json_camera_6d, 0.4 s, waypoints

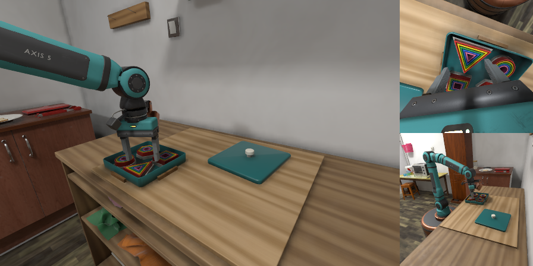R -177 73 605, 5 94 34, -99 0 16, 81. Base. Camera 340, -5 -94 -34
{"arm": {"position": [-0.177, 0.073, 0.605], "rotation": [-0.152, 0.345, -0.926, -0.987, -0.002, 0.161], "gripper": 0.081}, "base": [0.000, 0.000, 0.000]}

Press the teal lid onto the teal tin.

{"arm": {"position": [-0.066, 0.058, 0.622], "rotation": [-0.151, 0.345, -0.926, -0.987, 0.000, 0.161], "gripper": 0.041}, "base": [0.000, 0.000, 0.000]}
